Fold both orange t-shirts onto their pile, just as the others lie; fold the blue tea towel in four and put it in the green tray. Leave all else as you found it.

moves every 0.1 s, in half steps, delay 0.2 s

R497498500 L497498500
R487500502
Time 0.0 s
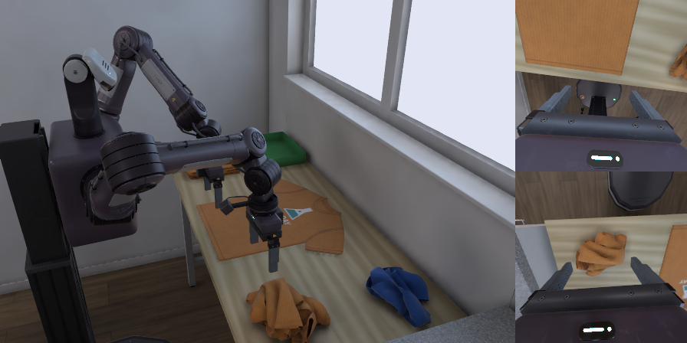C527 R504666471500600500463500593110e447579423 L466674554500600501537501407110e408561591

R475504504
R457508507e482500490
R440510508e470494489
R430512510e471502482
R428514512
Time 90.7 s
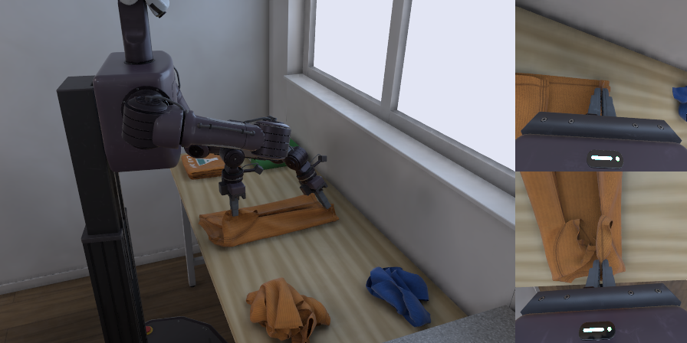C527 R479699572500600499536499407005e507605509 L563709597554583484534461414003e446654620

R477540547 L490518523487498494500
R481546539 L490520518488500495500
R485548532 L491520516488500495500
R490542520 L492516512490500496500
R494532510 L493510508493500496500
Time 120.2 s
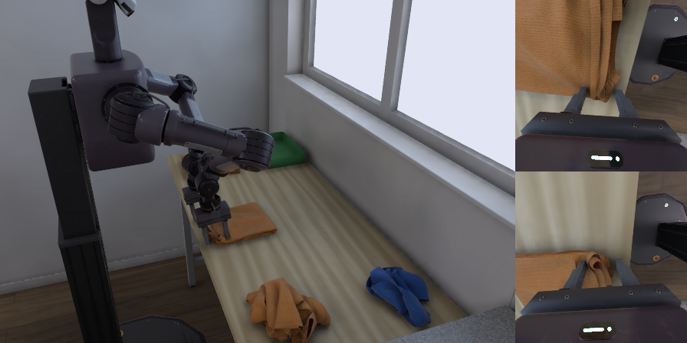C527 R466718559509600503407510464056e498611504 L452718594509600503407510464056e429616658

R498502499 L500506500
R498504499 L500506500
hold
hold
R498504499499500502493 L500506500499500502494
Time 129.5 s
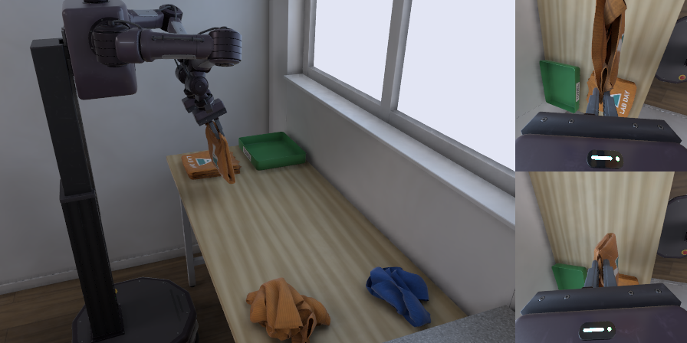C527 R465654637532594511412534466008e476559570 L450654672532594512412534466007e409561729

B500541500
B500534500
B500527500
B500520500
B500512500
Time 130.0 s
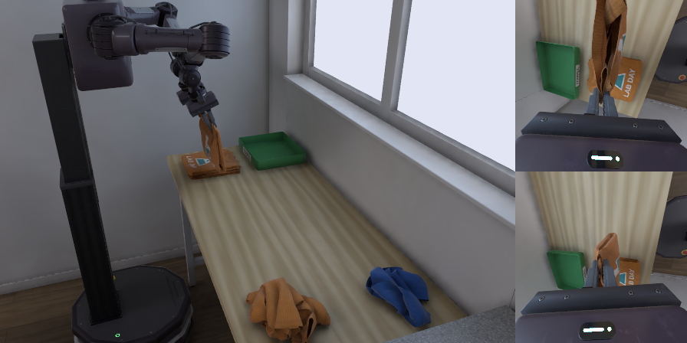C527 R457653656532594511412534466008e469559587 L443654691532594512412534466007e403561746

hold
hold
B500500500
hold
hold
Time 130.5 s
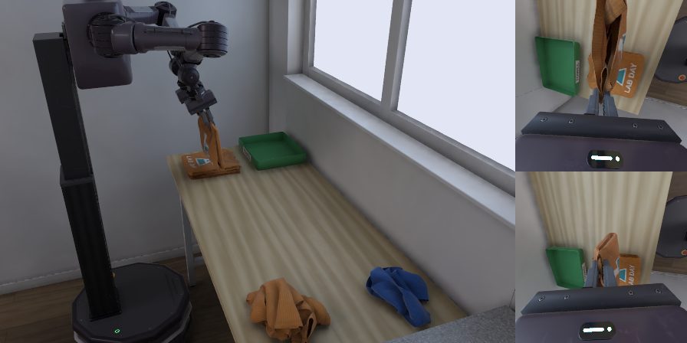C527 R456654659532594511412534466008e467559592 L442653694532594513412534466007e401561751

hold
hold
hold
hold
hold
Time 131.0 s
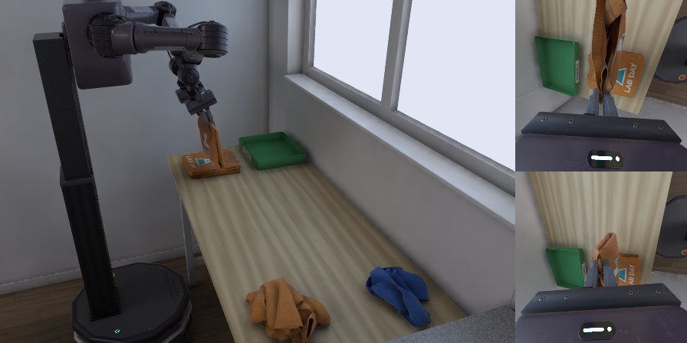C527 R456653660532594511412534466008e467559593 L441654695532594513412534466007e401561752

R496498499 L496498499
R484498500500502500500e501488514 L487498499500502500500
R472498502e500482527 L475498502
R458498503500504500500e498480541 L462498504500504500500
R445500502500506500500e492472557 L452498503500506500500
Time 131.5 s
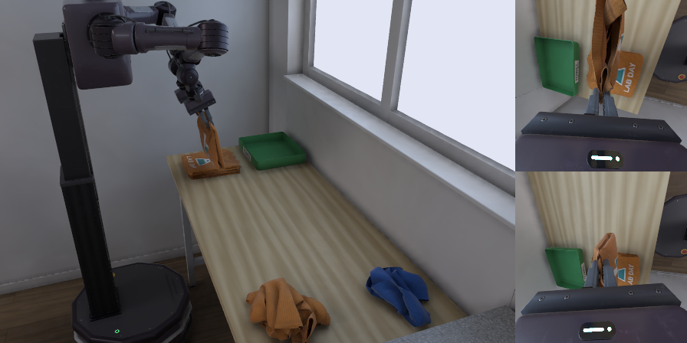C527 R454653659532594511412534467008e467558594 L440654694531594512412534467007e400561752

R439500500499506502500e487462566 L448500505499506502500
R441498501500506503500e486472562 L448500505499506502500
R441498501500506503500e483480559 L448500505500506500500
R442498502500506500500e481488558 L451498502502506501500
R442500499500506500500e483512549 L448500502500506503500
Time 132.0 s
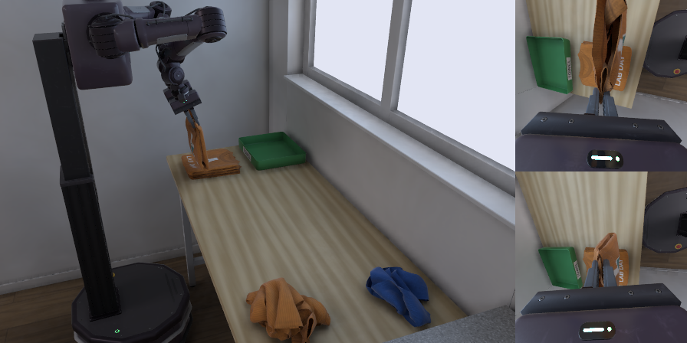C527 R438653660531595509409532472008e463550613 L426654696532594510410533472007e393561758

R442500499502506501500 L449498503499506502500
R441500501502506501500 L448498502499508502500
R442500499499506502500 L451500502502508501500
R452498500 L459500501
R466498499500504500500e487520521 L472498499500502500500
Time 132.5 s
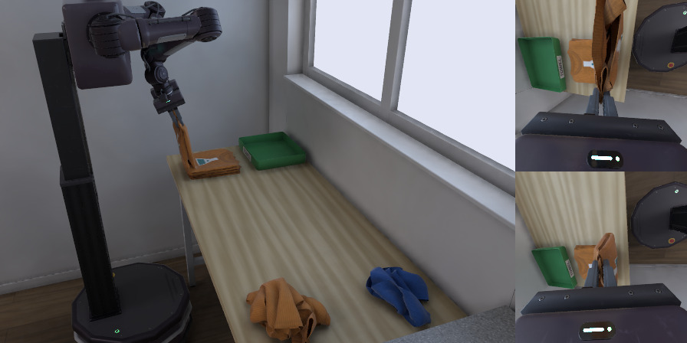C527 R422654661530595507408531477008e458554626 L412654698531595507408531478007e385562762

R484500497e500522506 L487498497500502500500
Re504510498
hold
hold
L497498497
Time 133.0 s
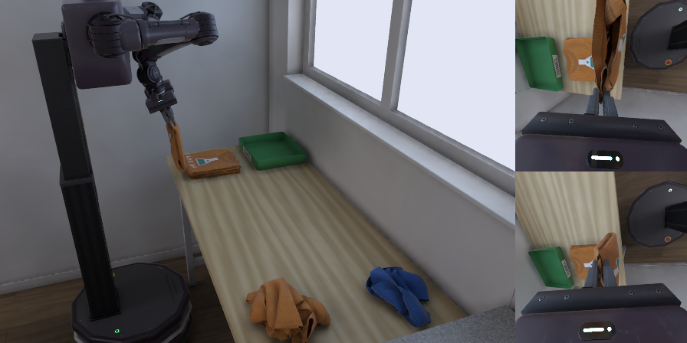C527 R418654661530595507407531479008e456557629 L409654698530595507407531479007e383563763

hold
hold
hold
B504501507
B514502523
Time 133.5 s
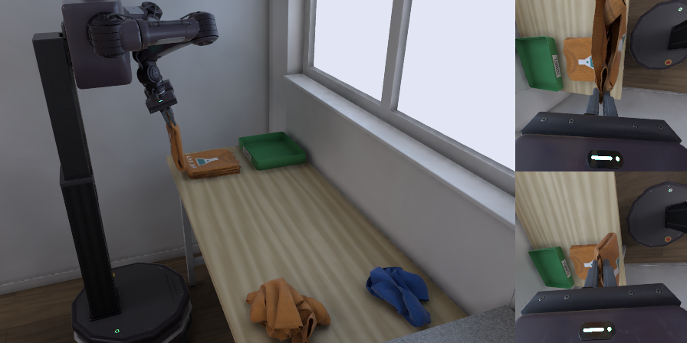C527 R418654661530595507407531479008e456557629 L408654698530595507407531479007e383563763

B524504538
B528505545
B525505539
B516503524
hold
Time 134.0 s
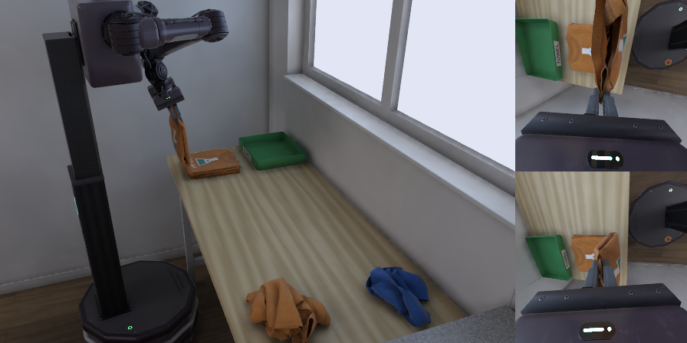C527 R424654674529595510410531468008e464557643 L410654709529595511410531468007e378563770

hold
hold
hold
hold
hold
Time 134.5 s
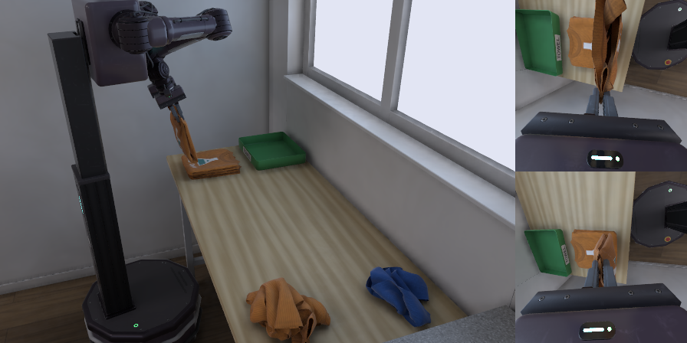C527 R423653675529595511411531466008e466557650 L409653711529595511411532467007e376563772

hold
hold
hold
hold
hold
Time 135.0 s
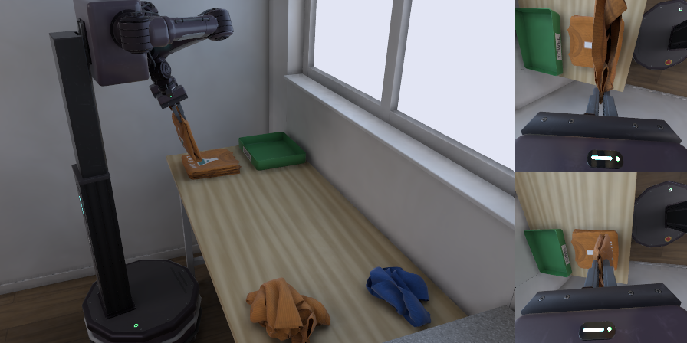C527 R425654677529595511411531466008e467557650 L410654712529595511411531466007e375563773

hold
hold
L501498498
L500498497
hold
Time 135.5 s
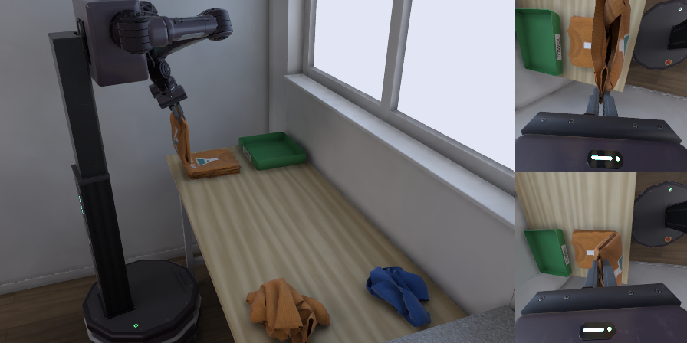C527 R425654677529595511411531466008e466557650 L410654712529595511411531466007e375563773

hold
hold
hold
hold
hold
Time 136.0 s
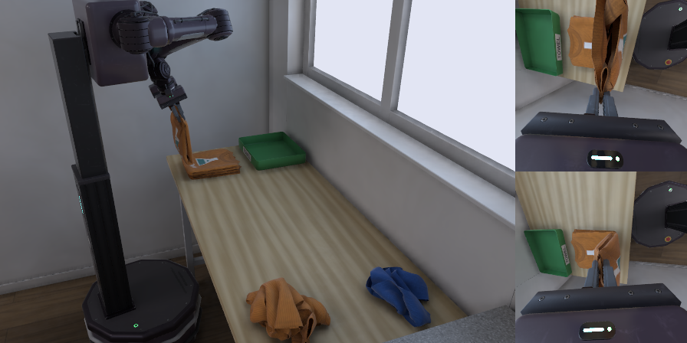C527 R424654677529595511411531466008e466557650 L410654712529595511411531466007e375563773

hold
hold
hold
hold
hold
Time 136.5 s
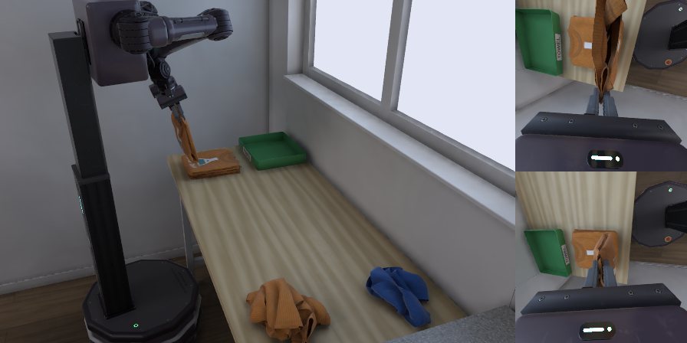C527 R424654677529595511411531466008e466557650 L410654712529595511411531466007e375563773

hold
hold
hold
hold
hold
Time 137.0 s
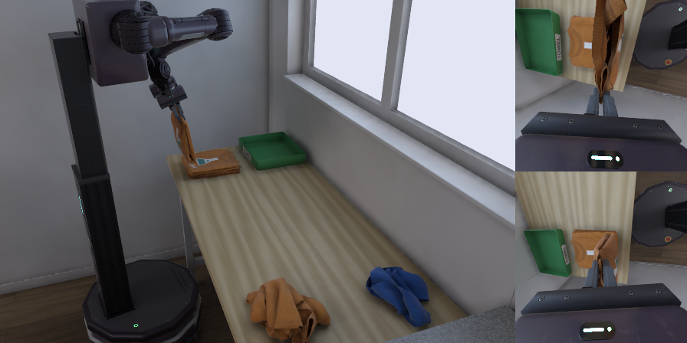C527 R424654677529595511411531466008e466557650 L410654712529595511411531466007e375563773

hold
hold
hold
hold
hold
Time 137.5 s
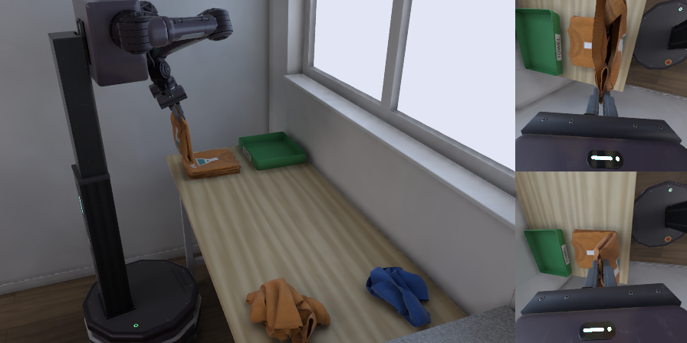C527 R424654677529595511411531466008e466557650 L410654712529595511411531466007e375563773

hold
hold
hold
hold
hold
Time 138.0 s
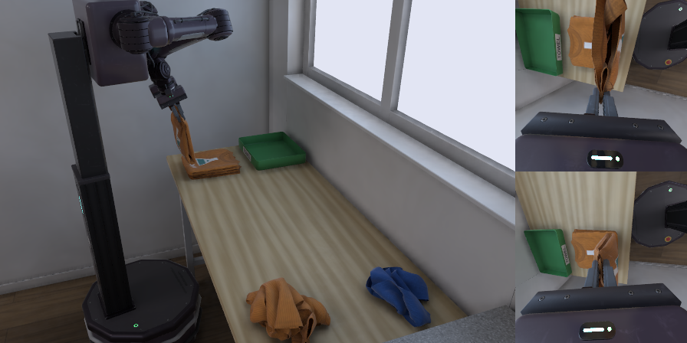C527 R424654677529595511411531466008e466557650 L410654712529595511411531466007e375563773

R498508499500500500500e502496501 L497506497
R497516497500500503500e502494501 L497516497499500502500
R497524497e499496504 L497524497499500504500
R498528496499500504500e505514491 L498528499499500504500
R504528498498500506500 L506526500499500504500
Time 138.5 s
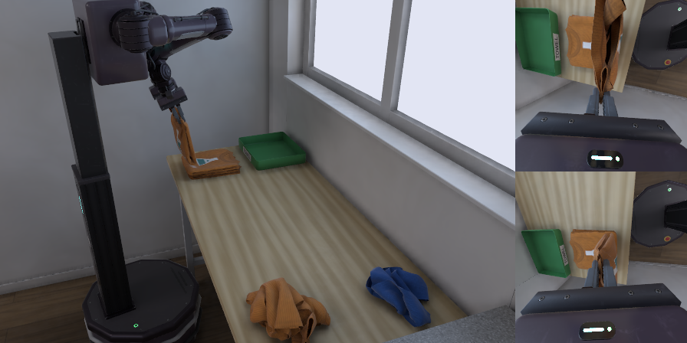C527 R424657677528595511411530466008e466556651 L410657712528595511411530466007e374563773

R511526499498500509500 L511526499498500509500
R527522505498500509500 L529522504496500510500
R543520511496500510500 L546518511496500510500
R549520514495500512500 L552520514496500510500
R551522515498500511500 L551522515496500510500
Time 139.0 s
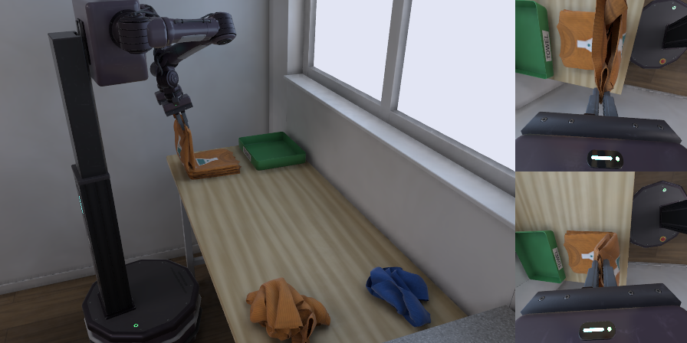C527 R428664678521597508409523466008e470560646 L414664714521597508409522465007e376566772

R546528514498500511500 L548526515495500509500
R543532511496500510500 L546530514495500509500
R543534511498500509500 L545534513496500510500e536510484
R545534513498500509500 L545536513498500509500e543508479
R545536513496500510500 L545536513498500509500
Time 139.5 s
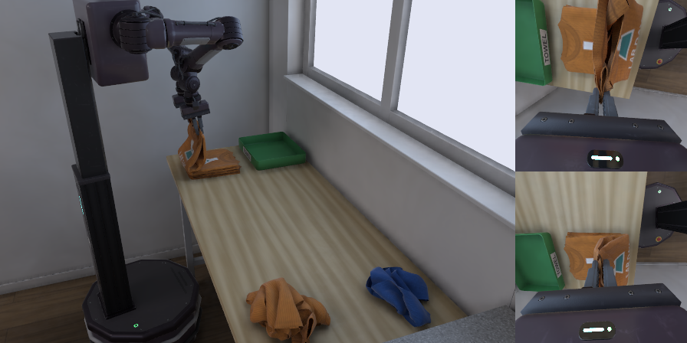C527 R442672683511599504407512465008e476561635 L428672718511599504407512465007e382568770

R543540511496500510500e500514497 L545538513496500510500
R540542512496500510500 L542540513496500510500
R539542513496500510500 L538542512496500510500
R538544512497500513500 L538544512495500512500
R536546510497500513500 L536546510495500512500
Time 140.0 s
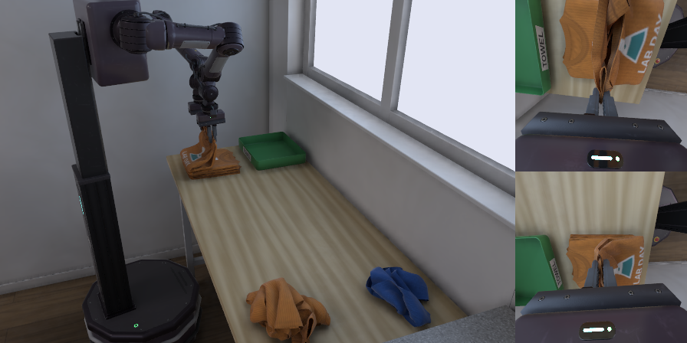C527 R454683687501600500406501465008e476566633 L441683722501600501407502464007e392572764

R533546508495500512500 L533546511495500512500
R530544508495500512500 L529546509495500512500
R525542508498500511500 L525542508495500512500
R522540506496500510500e472548520 L522538506496500510500
R519536503495500512500e466552523 L517536505496500510500
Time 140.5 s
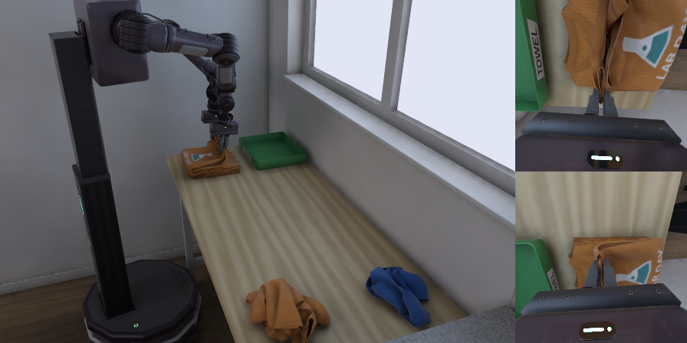C527 R464697691488599496407488465008e471577638 L451697726488599495407487465007e405582750

R514532502495500512500e459546528 L513534503496500510500
R510526501498500509500 L509526502498500509500
R504516501499500504500 L506514500499500507500
R501508498499500502500 L500506500
hold
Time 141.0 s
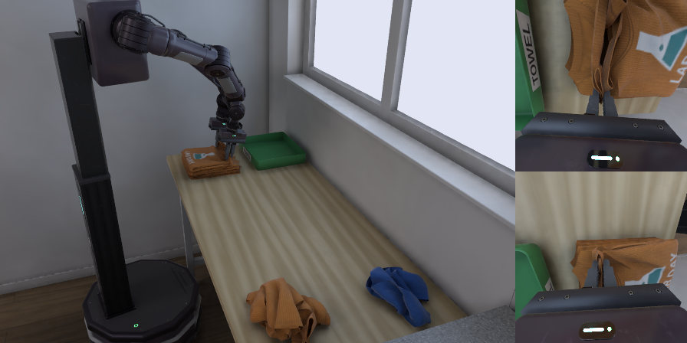C527 R468705692479598493409478465008e465586642 L455705727480598492409478465007e411588738

hold
hold
hold
hold
hold
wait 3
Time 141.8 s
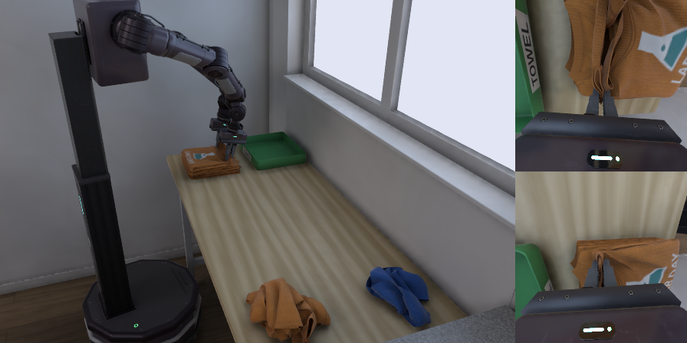C527 R468706692479597492409477465008e463588644 L455706727479597492409478465007e412589735

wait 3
R500498497501500498505
R501498498500500497510 L497498500501500498503
R503496500500500497500 L502496501
R503496500500500497513 L503496503500500497514
R508496499501500496500 L505496504501500496500
R509496502502500494511 L507496504501500496525
R510496504502500494500 L509496502502500494500
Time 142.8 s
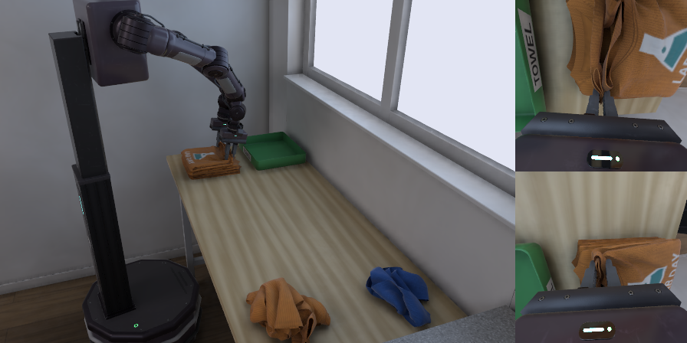C527 R469705692480598492409479465021e463587644 L456705727480598493409479465007e412589736

R511496502502500494512 L511496502502500494512
R514496502504500493500 L513494503504500493500
R516496503504500490500 L516494503504502490500
R522496506505500488500 L520496507504500490500
R526496510505500488500 L525498511504500490500
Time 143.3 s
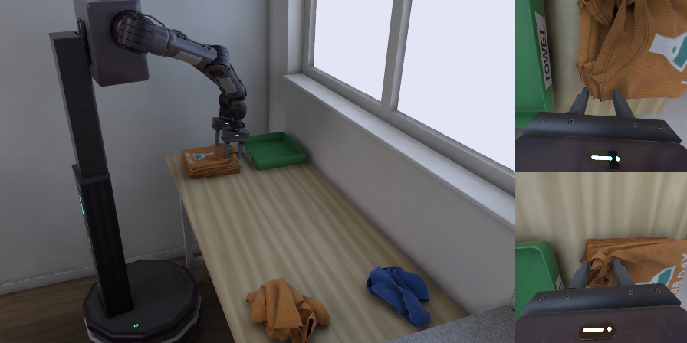C527 R473705694485599495408484465044e464586643 L459705729485599495408485465044e412588737

R532498509505500488500 L530498511505500488500
R533496511505500488500 L530496511505500488503
R526494507505500488500 L525494508505500488500
R516486506504500490500 L516486506505500488500
R509466502504500490500 L509466502504500490500
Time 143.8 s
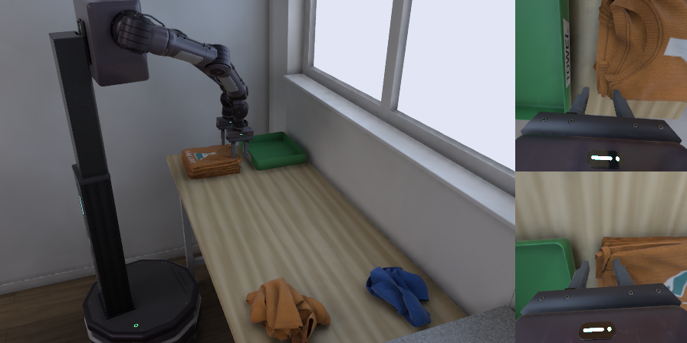C527 R482704697497600499407497464044e465585643 L468704732497600499407496465044e412587738

R503446500502500491500 L502446501502500491500
R494436492502500494500 L491436498502500494500e486456543
R483434485501500496500 L481434491501500496500e484454542
R473432479501500496500 L471432485501500496500
R466432475501500496500 L464432484501500496500
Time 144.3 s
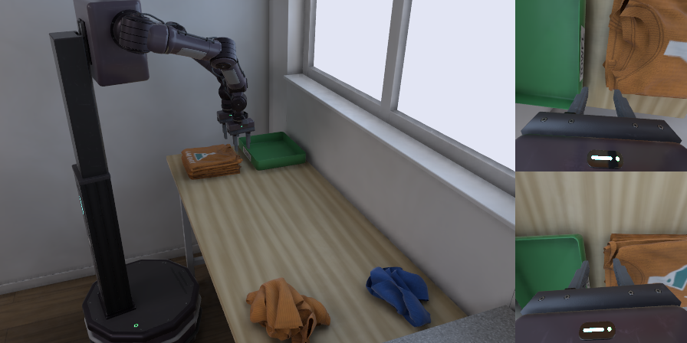C527 R483692697505600502407505464044e473575636 L469693733505600502407505465047e407577750

R467442477501500496500 L462442485501500496500
R473458482 L471456488
R484478488500500500500 L483476493
hold
hold
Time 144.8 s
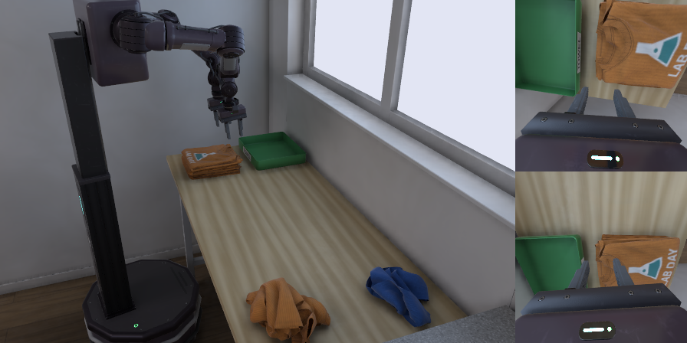C527 R476678692509600503407509464044e478567629 L461678730509600503407509465047e400570759

hold
hold
B500497500
B499493499
B498487499
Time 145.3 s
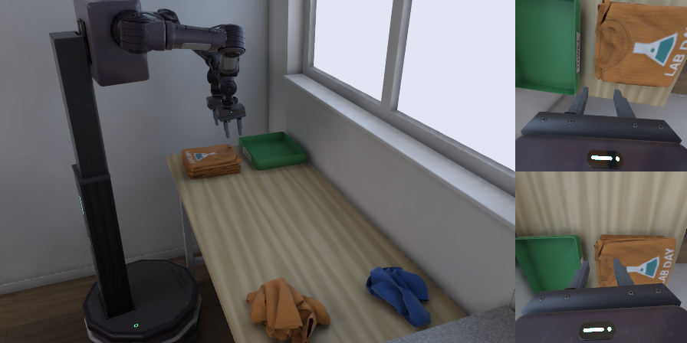C527 R476678692508600503407509464044e478567629 L461678730508600503407508465047e400570759

B497481498
B496475497
B495471497
B495466497
B494461496
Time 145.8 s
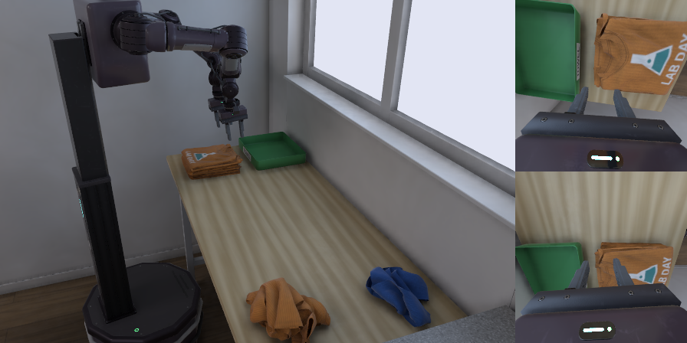C527 R478678684508600503407509465044e481567620 L464678722508600502407508465047e403570751

B493457496
B493453495
B492449495
B491446494
B491443494
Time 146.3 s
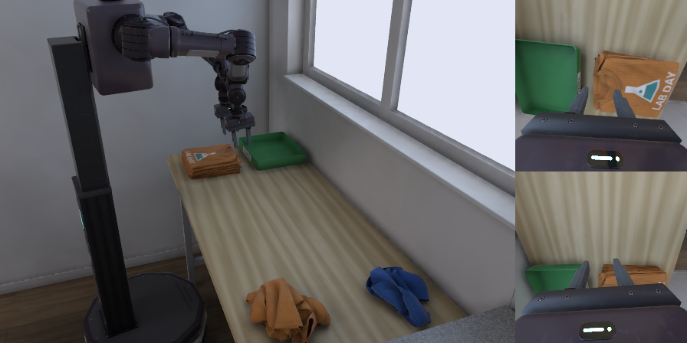C527 R488678658508600503406509467044e490567591 L474678696508600502406508467047e415570724

B491440494
B490437494
B489436493
B489434493
B490433493
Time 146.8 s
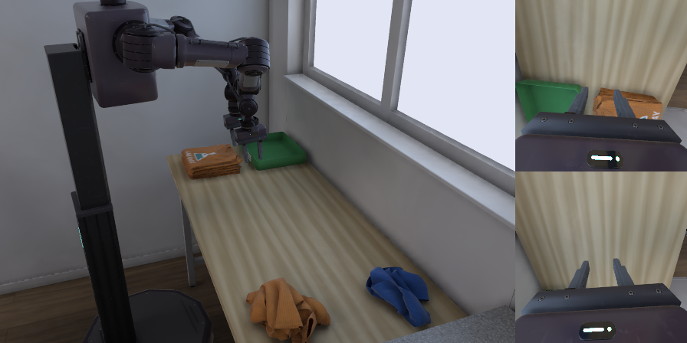C527 R498678628508600503406509468044e498567564 L485678666508600502405508469047e425570698

B490432494
B489433493
B489433493
L497498497501500498500 B489433493
B490434494
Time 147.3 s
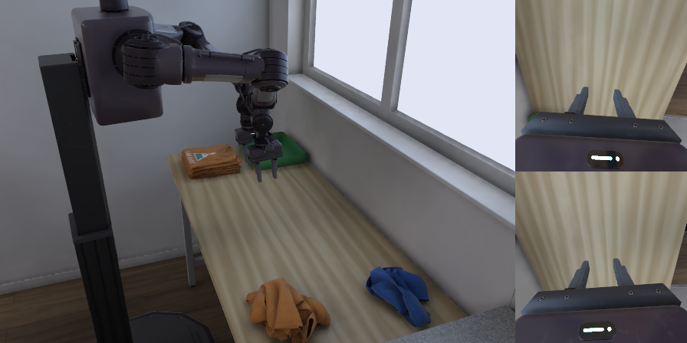C527 R510678589508600502405509471044e508567526 L498678628508600502405508471047e439570661

B490436494
B490438494
B490441494
B491444494
B492447494
